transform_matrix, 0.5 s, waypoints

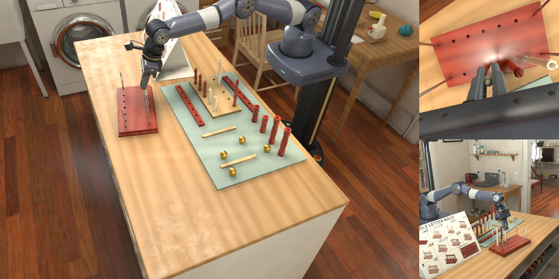R 808 59 127, 30 -7 -95, -20 -98 0, 12. Base. Camera 1029 1100 891, -31 -63 -71, -91 41 4
matrix: 0.931 -0.203 0.304 0.808 -0.191 -0.979 -0.068 0.059 0.312 0.005 -0.950 0.127; gripper: 0.012
base: 0.000 0.000 0.000

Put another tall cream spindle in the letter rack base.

matrix: 0.931 -0.203 0.302 0.808 -0.193 -0.979 -0.061 0.058 0.308 -0.002 -0.951 0.118; gripper: 0.000
